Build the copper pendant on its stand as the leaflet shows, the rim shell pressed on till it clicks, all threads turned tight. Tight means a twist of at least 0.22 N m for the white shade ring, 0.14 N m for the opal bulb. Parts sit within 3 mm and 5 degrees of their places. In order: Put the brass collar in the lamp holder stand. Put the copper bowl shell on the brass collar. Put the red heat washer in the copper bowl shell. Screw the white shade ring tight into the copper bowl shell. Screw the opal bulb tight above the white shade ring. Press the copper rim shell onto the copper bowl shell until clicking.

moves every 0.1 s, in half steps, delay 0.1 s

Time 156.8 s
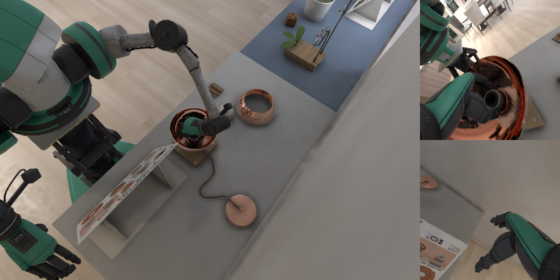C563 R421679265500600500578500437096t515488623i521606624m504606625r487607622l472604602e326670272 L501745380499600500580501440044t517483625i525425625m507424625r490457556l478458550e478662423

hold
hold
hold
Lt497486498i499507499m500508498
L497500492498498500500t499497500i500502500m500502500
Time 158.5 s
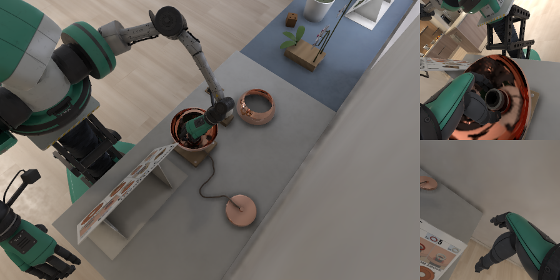C563 R421679265500600500578500437096t515488623i521606624m504606625r487607622l472604602e326670272 L501746379500600501592500540059t516490625i524416626m506417625r490460564l479461558e478661439

L500498500498386500500l500500501
L498498500498386500500
L498498500498386500500
L498500498500388500500
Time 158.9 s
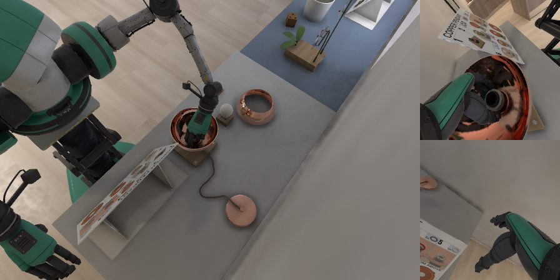C563 R421679265500600500578500437096t515488623i521606624m504606625r487607622l472604602e326670272 L501746379500600500537500593059t515490625i524416626m506417626r490460566l479461559e471658457

L497500496500388500500
L498500498500394500500
L500498502500424500500
L500498502500458498500
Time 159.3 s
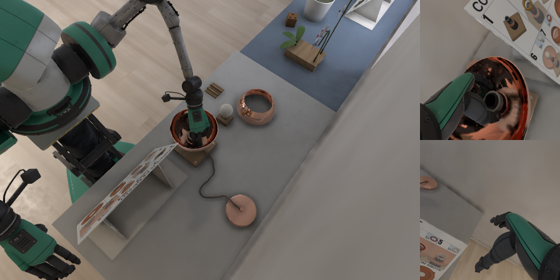C563 R421679265500600500578500437096t515488623i521606624m504606625r487607622l472604602e326670272 L500746378499600500464500593059t515490625i524416626m506417625r490460566l479461559e463642454

L500500502500478498500
L500502502502482500500
L500502500502484500500
L500500498500484500500
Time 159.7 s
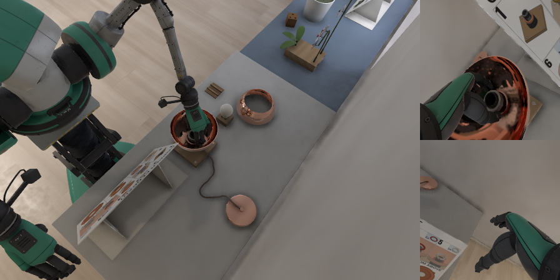C563 R421679265500600500578500437096t515488623i521606624m504606625r487607622l472604602e326670272 L501746379499600500448500586059t515490625i524416626m506417625r490460566l479461559e460634446

L500498498498484498500
L500498500500482500500e497494492
L498500502502482500500
L498500502502482502500e500500500
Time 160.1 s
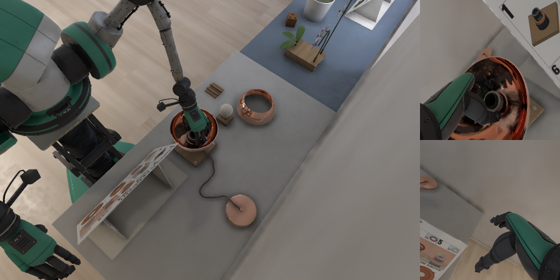C563 R421679265500600500578500437096t515488623i521606624m504606625r487607622l472604602e326670272 L501746378500600499439501579059t515490625i524416626m506417625r490460566l479461559e459632442

L500502502500482500500
L500500500500482500500
L500500500500474500500e499498494
L500498498500444500500e506506497
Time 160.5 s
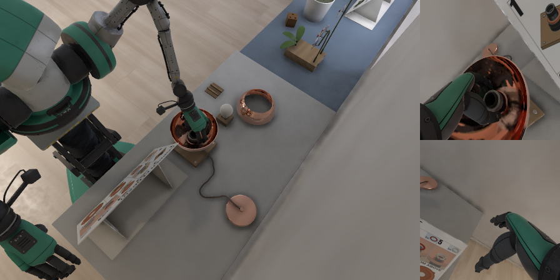C563 R421679265500600500578500437096t515488623i521606624m504606625r487607622l472604602e326670272 L501746379500600500430500571059t515490625i524416626m506417625r490460566l479461559e459632442

L500500500500410500500t500498500i500503500m500504500e526528511
L498500502502392502500t500492500i500509500m500509500e546554514
L498500502502398502500t500489500i500512500m500512500e556570512
L498500502500434500500t500490500i500505500m500505500e542556508
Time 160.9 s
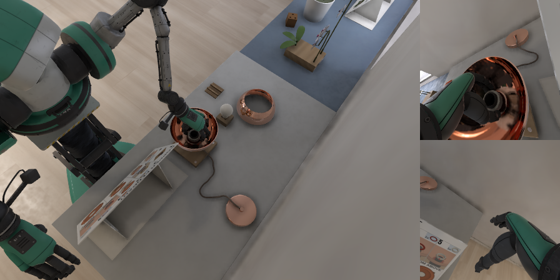C563 R421679265500600500578500437096t515488623i521606624m504606625r487607622l472604602e326670272 L501746378500600500402500519049t515486625i524422626m506422626r490460566l479461559e463637443

L500500502500474500500t500500499m500501499e519532509
Lt501492499i499504499m500505498r500500499l500500499
L500500502500502500500t501484497i499509498m500510497r500500497l501500497
Lt501478496i498511498m499512497
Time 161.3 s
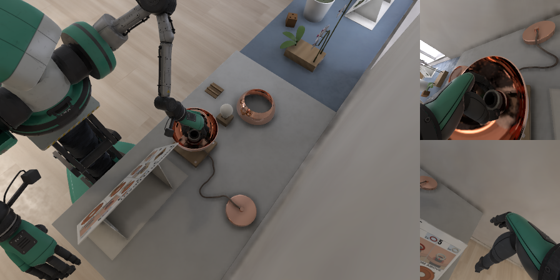C563 R421680265500600500578500437096t515488623i521606624m504606625r487607622l472604602e326670272 L501746379500600500400500500046t515484624i524424626m507423625r490460565l479461559e468644445

L500500500500512500500r500500497
L500498502500546500500t501478496i498512498m499513497r500500497l501499497
L500498502500584500500i499512498e480510573
L500500502498606498500t500478495r500500497e472502573
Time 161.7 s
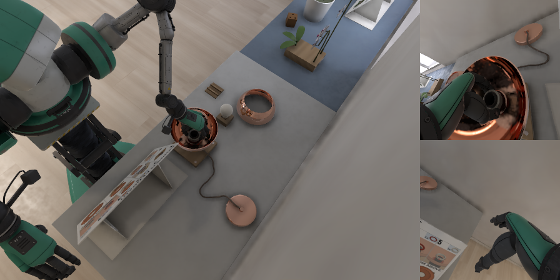C563 R421680264500600500578500437096t515488623i521606624m504606625r487607622l472604602e326670272 L501746379499600500402499519044t516483625i523425625m506424625r490460561l479461555e468645448

L500500502498612498500r500500497l500500498
L500502502498606500500
L502502502500598498500
L504498499498590498500t498478496r499499498l500499499e483440395
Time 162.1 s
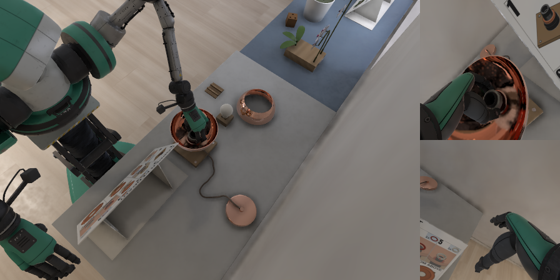C563 R421679265500600500578500437096t515488623i521606624m504606625r487607622l472604602e326670272 L500746379499600500440499580043t517483624i524426625m506425625r491460559l479460553e462641455

L504498499498586498500e503482433
L502500502500586502500t497477495i499509498m500509497l500499499e521516477
L502500502500594500500e535538501
L502500502500604500500r500499499l500499499e547562518
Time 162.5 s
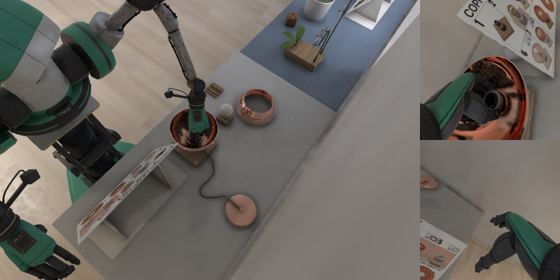C563 R421679265500600500578500437096t515488623i521606624m504606625r487607622l472604602e326670272 L500746379500600500495500600044t516485624i524427625m506426625r490459557l479459552e461634440

L504498499498612500500e554580523
L504498499500612500500e555590515
L506498501500612500500r500498499e548580485
L506500501500612498500e541566458
